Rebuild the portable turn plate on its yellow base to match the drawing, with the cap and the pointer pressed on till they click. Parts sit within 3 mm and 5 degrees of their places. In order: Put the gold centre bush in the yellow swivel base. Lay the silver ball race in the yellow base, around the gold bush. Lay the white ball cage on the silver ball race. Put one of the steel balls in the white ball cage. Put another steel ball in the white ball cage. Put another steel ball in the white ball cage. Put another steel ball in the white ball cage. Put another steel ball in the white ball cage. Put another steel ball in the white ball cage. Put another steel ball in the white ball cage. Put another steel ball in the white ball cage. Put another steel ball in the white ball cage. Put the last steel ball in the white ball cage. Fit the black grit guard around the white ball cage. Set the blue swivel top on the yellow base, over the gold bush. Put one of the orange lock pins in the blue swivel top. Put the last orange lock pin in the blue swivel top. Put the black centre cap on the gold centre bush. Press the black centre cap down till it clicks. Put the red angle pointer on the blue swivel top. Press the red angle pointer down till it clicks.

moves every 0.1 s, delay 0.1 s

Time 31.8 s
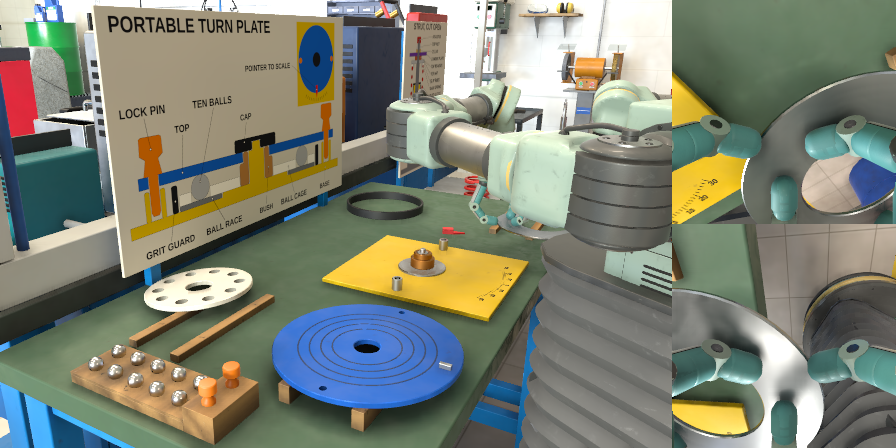C518 R619589522483599500542507410032t500476632i522513633m479512632e698533526 L585588526517599499555492583032t500524633i522488633m479488633e529533471

hold
hold
hold
hold
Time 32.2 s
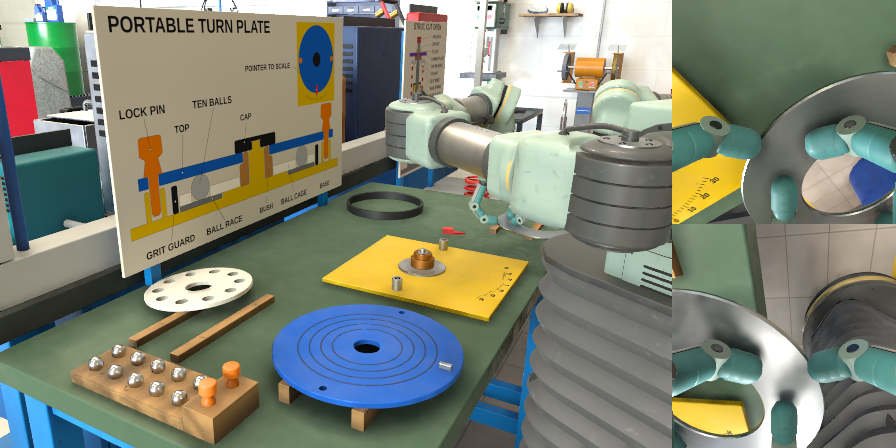C518 R618588522484599500542507410032t500476632i522513633m479512632e698532526 L584588525517599499555491583032t500524633i521487633m479488633e529533471

Ri479488484
hold
hold
R487496498501497501500 L500497493500499499500
R479496497501495501500i479487484 L493497489500496499500
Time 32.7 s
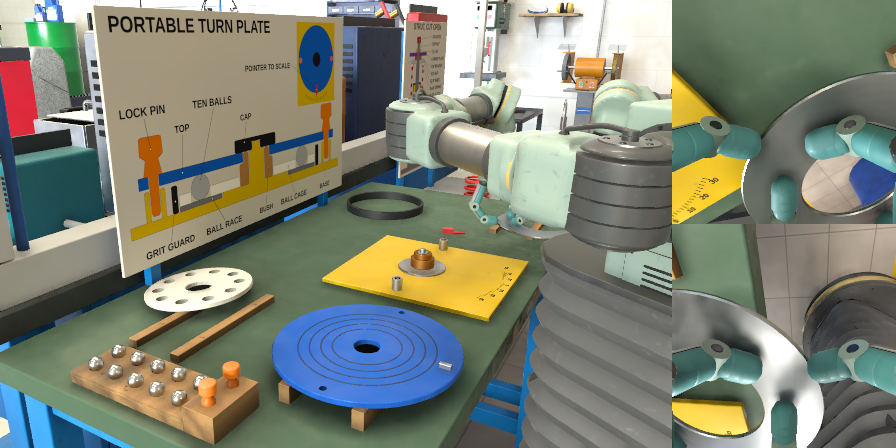C518 R619588522484599500542507410032t500476632i522513633m479512632e698532526 L584588525517599499555491583032t500524633i521487633m479488633e529533471

R468496495501492501500 L481497482500493499500
R458496493501489501500 L472497477500490499500i479512484
R452495491501487502500 L465497473500488499500
R448495490501485502500 L463497472500487499500
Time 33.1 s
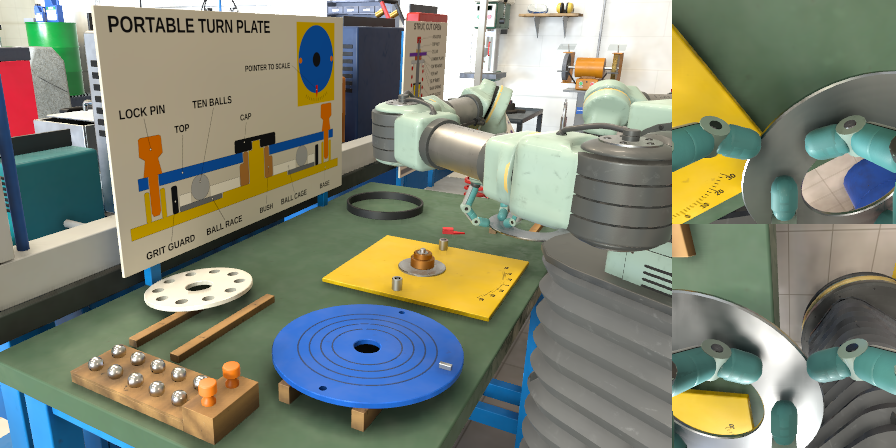C518 R611588520484599498549506413032t500476632i522512633m479512632e688532530 L576588521517599501548491587032t500524633i521487633m479488633e518534465

R447495490501485502500i478488483 L463496472500487499500
R447496490501485501500 L463496472499487500500
R447496489501485501500 L463496472499487500500i479513484
R446496489501485502500 L463497473500487499500
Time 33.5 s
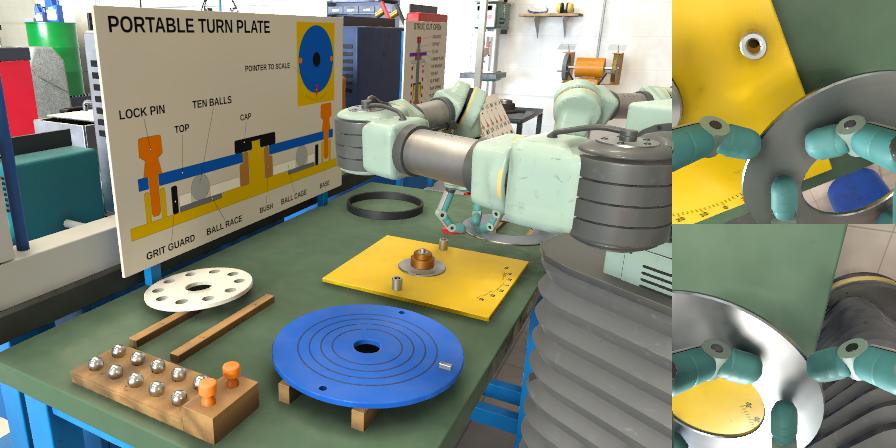C518 R598588518484599496561507421032t500476632i522512633m479512632e676532532 L564588514517599503536491593032t500524633i521487633m479488633e508535458

R445496488501485502500i477488483 L463497473500487499500e469506468
R445496488501485502500 L463497474500487499500e472508467
R445496487501485502500 L463497474500487500500
R445495487501485502500 L464497475500487500500
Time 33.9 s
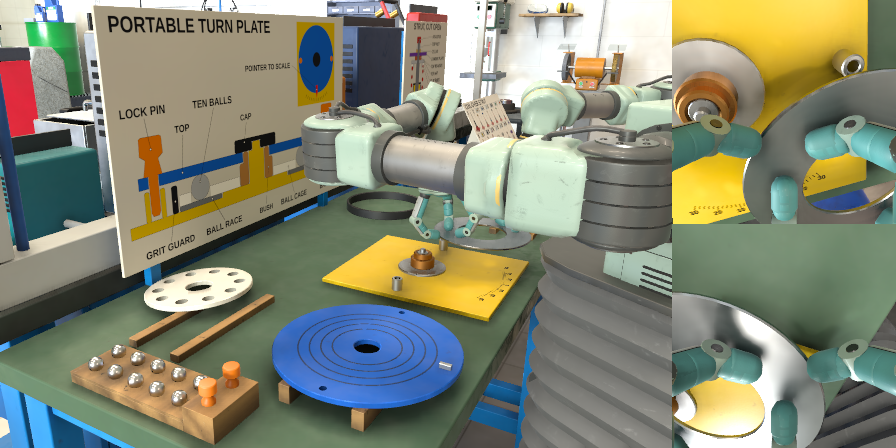C518 R583588516485599494572507431032t500476632i521512633m479512632e660531533 L550588506516599505521491597032t500524633i522488633m479488633e497536447

R445495486500485502500 L464497475500487500500
R444496486500485502500 L464497475500487499500i478512483
R445498486500485501500 L465498476501487499500
R447501486501486501500 L467501478501488500500
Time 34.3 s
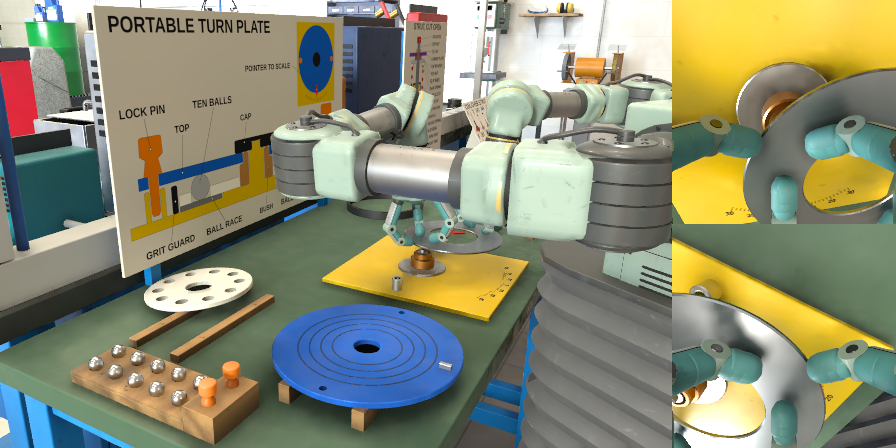C518 R567588513486599491582507443032t500476632i521512633m479512632e644530531 L536588497515599507506492599032t500524633i522488633m479488633e489537434

R459511487501489501500 L476511484501491500500
R472520490500492502500 L487521491500494500500
R485525492 L498525497
R492523494 L504523501
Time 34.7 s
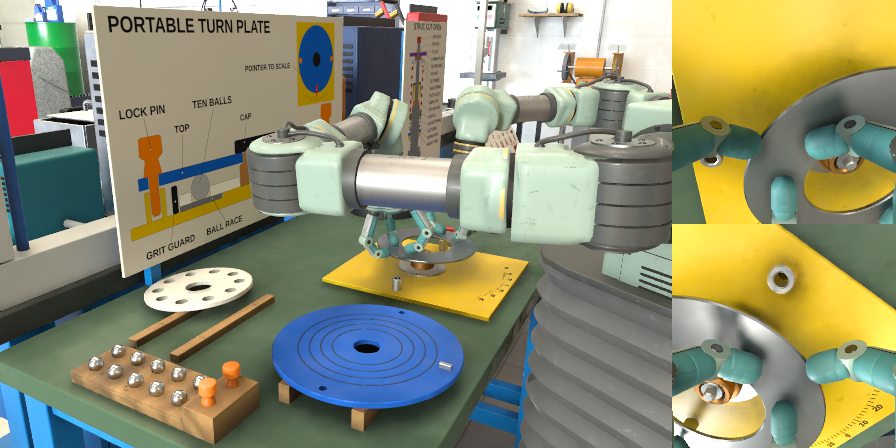C518 R553593510487599490588507454032t500476632i521512633m479512632e631533528 L525593491514599509493492599032t500524633i521488633m479488633e484541423

R495515494 L506514503
hold
L506500502
hold
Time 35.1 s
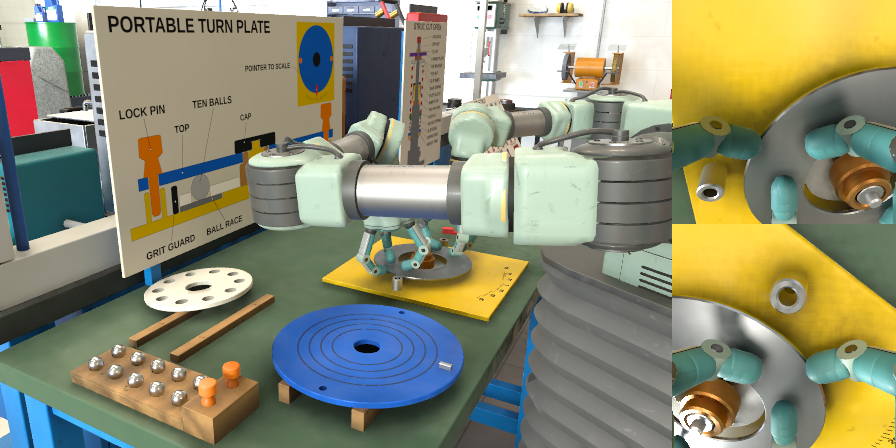C518 R553599510487599490589507454032t500476632i521512633m479512632e630536528 L524599491514599509493492599032t500524633i521488633m479488633e484544423

hold
hold
R497499496 L508499505
R497501497 L508501506
R497502497 L508503506
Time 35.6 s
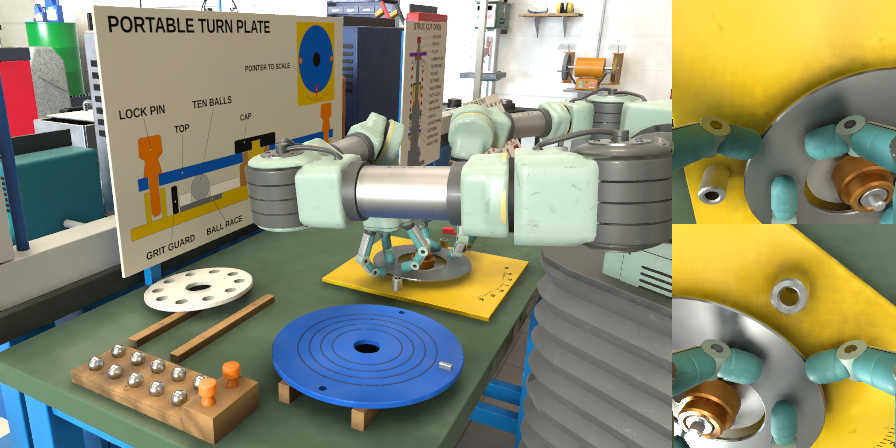C518 R553599510487599490589507454032t500476632i521512633m479512632e630536528 L524599490514599509492492599032t500524633i521488632m479488633e484544423

R496503496 L507504505
R496502495 L507503504
R496502494 L507502503
L507501503
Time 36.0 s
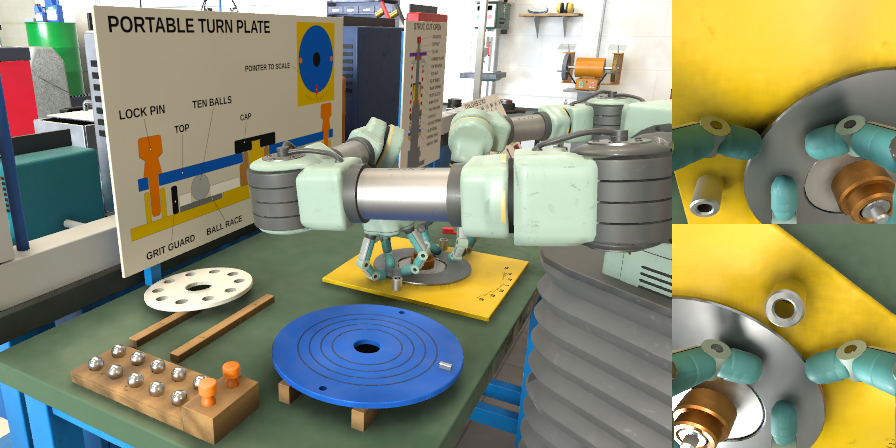C518 R553601511487599490589507454031t500476632i521512632m479512632e630538528 L524601491514599509492492599032t500524633i521487632m479488633e484545423

Ri479489483
hold
Rt500500501m500500501 Lm500499500
Li479513483
hold
R497499495t500495501i483491485m496503501 L506499503t500505500i482511485m496497500
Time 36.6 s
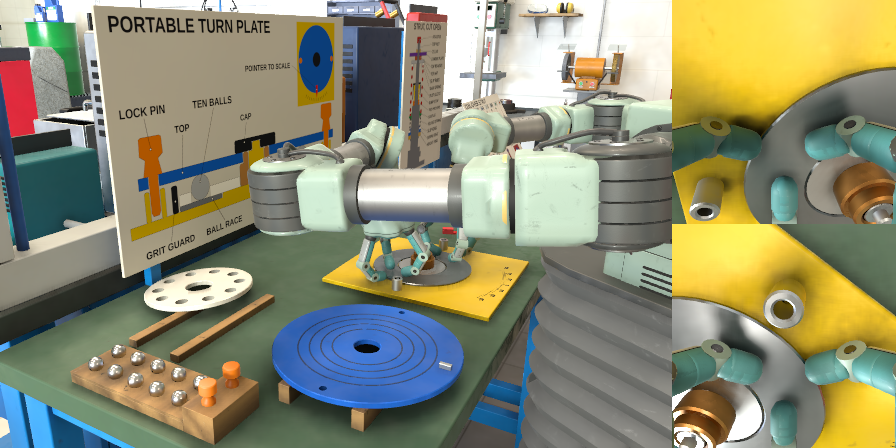C518 R553601511487599490589508454031t500476632i520512632m479512632e630538528 L524602491514599509492492599032t500524632i521488632m479488632e484545423

R500499497t500494501i484491485m495503501 L503499501t500506500i483511486m495496501
R503499499t500494501i485492486m494503501 L501498499t500507500m495496501
R505498501t500495502m495503502 L498498497t500505501i485510487
R507498502i487493488 L496497496m497497502
R509497503m497504503 L494497495i494504496m502500500
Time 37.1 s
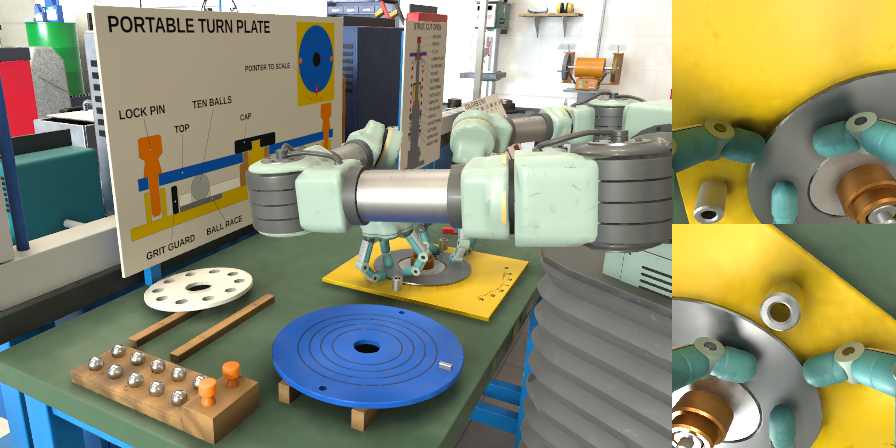C518 R554602511486598489589508455035t500472632i518511630m475513632e632538528 L523602490515598509493492599036t500530632i517490630m475486631e483545421

R510497504t500496501i499500499m500501500 L494496494t500497500i505497504m507504498
R511496506t500501498i509505508m506497497 L492496494t500497500i515491510m501501500
R509492505t500505497i509504509m510494495 L494491495i513492507
R507484503t500506498i505502505 L496484496
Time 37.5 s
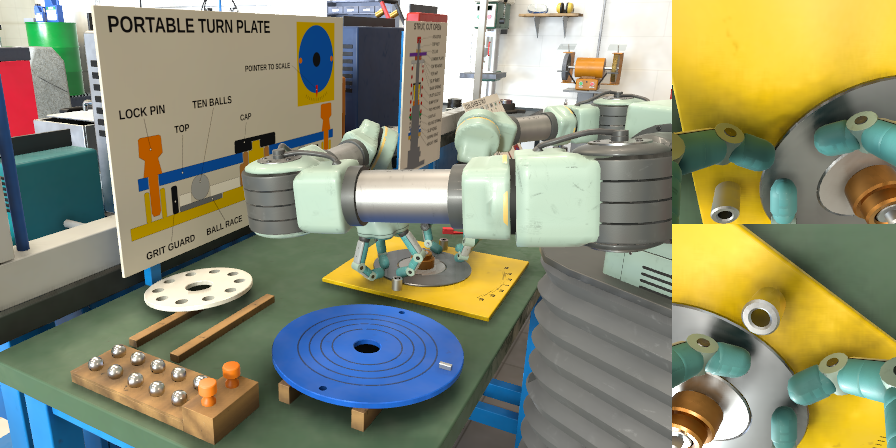C518 R556601513486598489589508455033t500468633i512507624m475515632e634538529 L521601489515598509493491599032t500529633i516491629m479487631e483545420

R504478501t500500501i509505505m497501502 L499478497
R503476500t500499501 L500477498
R502477500 L501478499
R501476500t500500501 L501480500
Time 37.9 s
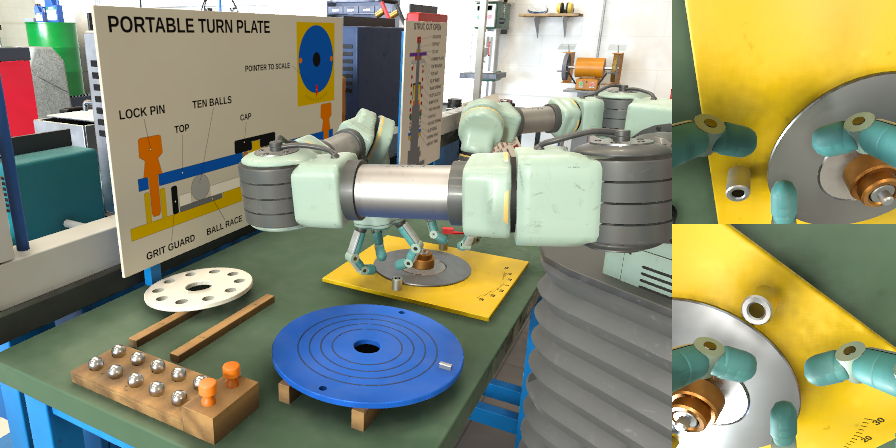C518 R557596514486598490589508455036t500472632i522512632m478512632e636534529 L520596488515598510493491599040t500528633i524486633m476486632e482542419

R501470500 L501478500
R501459500 L501473500
R508451500 L501467499
R520447500501500499500 L502464499
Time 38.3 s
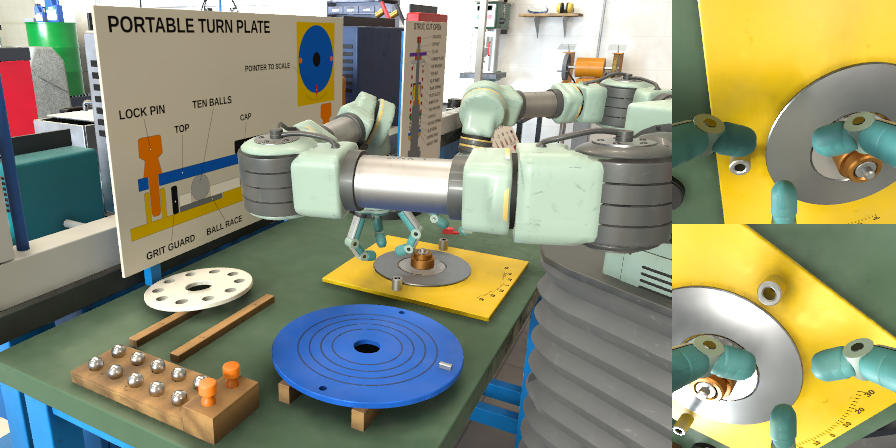C518 R557587514486598489589508455039t500472633i524514633m476513633e636528529 L520589488515598509493492599040t500528633i524486633m476486632e482538419

R537454501501500498500 L502466499
R553467503502500497500 L502472500
R565480504502500497500 L502480500
R570487505502500497500
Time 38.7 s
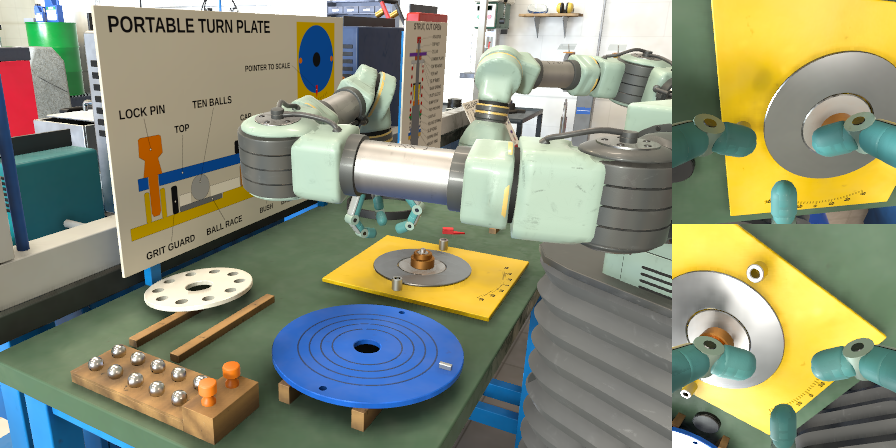C518 R569572514488599491589507455040t500472633i524514633m476513633e648517530 L520578488515598510493491599040t500528633i524486633m476486632e482531419

R573490504502500497500
R573491504502500496500
R573491503502500496500
R572491503502500496500
